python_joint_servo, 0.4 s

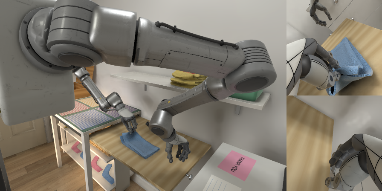R joints 68 53 -107 116 -158 69 -60, 497 -237 817, 0 0 -100, 97 -26 0, 30, tips 15 27 135, 25 74 135, 6 74 135, -12 74 132. L joints 58 50 -109 88 5 17 37, 551 123 789, 15 -21 -97, 5 98 -20, 0, tips 19 -49 131, 26 -63 136, 6 -60 135, -12 -55 131. Torso joints 817. Base. Camera -69 -563 1299, 70 66 -29, 69 -72 2
right.servo_j([1.195, 0.932, -1.859, 2.020, -2.754, 1.212, -1.044])
right.gripper.move(0.030)
right.move_thumb(0.015, 0.027, 0.135)
right.move_index(0.025, 0.074, 0.135)
right.move_middle(0.006, 0.074, 0.135)
right.move_ring(-0.012, 0.074, 0.132)
left.servo_j([1.019, 0.872, -1.901, 1.532, 0.096, 0.294, 0.640])
left.gripper.move(0.000)
left.move_thumb(0.019, -0.049, 0.131)
left.move_index(0.026, -0.063, 0.136)
left.move_middle(0.006, -0.060, 0.135)
left.move_ring(-0.012, -0.055, 0.131)
torso.move(0.817)
base.move(0.000, 0.000, 0.000)

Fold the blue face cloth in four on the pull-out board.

right.gripper.move(0.031)
right.move_thumb(0.015, 0.027, 0.134)
left.servo_j([1.087, 0.870, -1.938, 1.631, 0.071, 0.149, 0.691])
left.move_thumb(0.022, -0.079, 0.114)
left.move_index(0.021, -0.038, 0.124)
left.move_middle(0.006, -0.049, 0.129)
left.move_ring(-0.012, -0.054, 0.131)
